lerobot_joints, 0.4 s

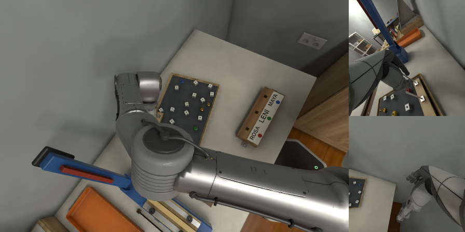R joints 108 49 -65 88 -100 92 -118, 624 -40 461, 0 0 -100, 100 0 0, 104, tips 9 -10 133, 25 112 135, 7 113 135, -11 113 131. L joints 88 60 -115 68 -90 91 -37, 607 482 86, -4 7 -100, 50 -86 -8, 6, tips 16 -35 134, 17 -66 135, 7 -47 81, -11 -44 71. Torso joints 709. Camera 331 442 778, 34 -12 -93, -63 -77 -13
{"right_j1.pos": 107.6, "right_j2.pos": 48.7, "right_j3.pos": -64.8, "right_j4.pos": 87.6, "right_j5.pos": -100.0, "right_j6.pos": 92.1, "right_j7.pos": -118.3, "right_grip.pos": 100, "right_thumb_x.pos": 8.8, "right_thumb_y.pos": -10.0, "right_thumb_z.pos": 133.1, "right_index_x.pos": 24.9, "right_index_y.pos": 112.3, "right_index_z.pos": 134.9, "right_middle_x.pos": 6.5, "right_middle_y.pos": 112.7, "right_middle_z.pos": 135.3, "right_ring_x.pos": -11.4, "right_ring_y.pos": 113.1, "right_ring_z.pos": 131.3, "left_j1.pos": 88.4, "left_j2.pos": 59.8, "left_j3.pos": -115.2, "left_j4.pos": 68.4, "left_j5.pos": -90.4, "left_j6.pos": 91.4, "left_j7.pos": -36.7, "left_grip.pos": 6, "left_thumb_x.pos": 15.9, "left_thumb_y.pos": -34.7, "left_thumb_z.pos": 134.3, "left_index_x.pos": 17.0, "left_index_y.pos": -66.1, "left_index_z.pos": 135.2, "left_middle_x.pos": 6.7, "left_middle_y.pos": -47.3, "left_middle_z.pos": 80.7, "left_ring_x.pos": -11.0, "left_ring_y.pos": -43.9, "left_ring_z.pos": 71.5, "t1.pos": 708.9}

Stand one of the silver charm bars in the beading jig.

{"right_j1.pos": 107.6, "right_j2.pos": 48.7, "right_j3.pos": -64.8, "right_j4.pos": 87.6, "right_j5.pos": -100.0, "right_j6.pos": 92.1, "right_j7.pos": -118.2, "right_grip.pos": 100, "right_thumb_x.pos": 8.8, "right_thumb_y.pos": -9.9, "right_thumb_z.pos": 133.1, "right_index_x.pos": 24.9, "right_index_y.pos": 112.2, "right_index_z.pos": 134.9, "right_middle_x.pos": 6.5, "right_middle_y.pos": 112.7, "right_middle_z.pos": 135.4, "right_ring_x.pos": -11.4, "right_ring_y.pos": 113.1, "right_ring_z.pos": 131.4, "left_j1.pos": 88.4, "left_j2.pos": 59.8, "left_j3.pos": -115.2, "left_j4.pos": 68.4, "left_j5.pos": -90.4, "left_j6.pos": 91.4, "left_j7.pos": -36.7, "left_grip.pos": 0, "left_thumb_x.pos": 16.9, "left_thumb_y.pos": -39.7, "left_thumb_z.pos": 134.3, "left_index_x.pos": 17.0, "left_index_y.pos": -62.1, "left_index_z.pos": 135.2, "left_middle_x.pos": 6.7, "left_middle_y.pos": -47.2, "left_middle_z.pos": 80.8, "left_ring_x.pos": -11.0, "left_ring_y.pos": -43.9, "left_ring_z.pos": 71.0, "t1.pos": 708.9}
